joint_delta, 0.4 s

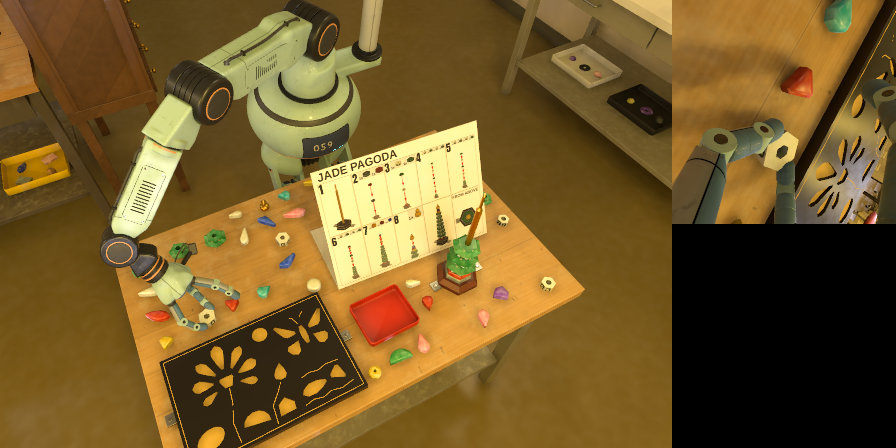R joints 60 72 57 46 69 -96, 385 -460 25, 41 45 -79, 88 5 48, 68, tips 0 -9 146, 66 38 147, -34 22 149. Torso joints 270. Base. Camera 991 -418 1029, -55 26 -79, 44 90 -2

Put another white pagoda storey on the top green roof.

R502463528496508506485t500506497i500500500m510493498
